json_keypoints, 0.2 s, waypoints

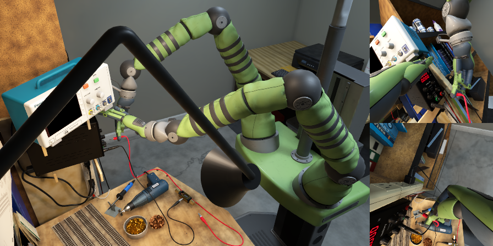R 675 -262 1147, 34 73 -59, 6 -64 -77, 0, tips 16 36 146, 14 56 145, 6 33 75. L 691 -201 1183, 45 -49 -75, -51 55 -66, 31, tips 63 -122 85, 27 -162 112, 4 -174 119. Camera 871 675 1848, -37 -73 -57, -89 45 0
{"right": {"points": [634.4, -350.5, 1218.0, 674.3, -256.1, 1154.9, 675.5, -268.9, 1139.6], "thumb": [16.2, 36.3, 145.9], "index": [14.3, 56.5, 144.6], "middle": [6.4, 33.3, 74.6]}, "left": {"points": [637.1, -142.6, 1273.4, 677.9, -186.8, 1166.4, 704.2, -215.0, 1200.4], "thumb": [63.0, -121.6, 85.1], "index": [27.2, -162.4, 112.1], "middle": [4.4, -173.7, 118.7]}}

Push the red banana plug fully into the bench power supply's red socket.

{"right": {"points": [644.4, -352.5, 1218.8, 681.4, -256.8, 1155.7, 683.2, -269.7, 1140.5], "thumb": [15.6, 48.9, 144.6], "index": [16.5, 40.5, 138.5], "middle": [7.2, 33.7, 71.9]}, "left": {"points": [642.4, -148.9, 1257.9, 679.1, -187.8, 1147.4, 706.9, -217.8, 1179.4], "thumb": [62.8, -121.7, 85.1], "index": [27.2, -162.5, 111.9], "middle": [4.5, -173.8, 118.5]}}
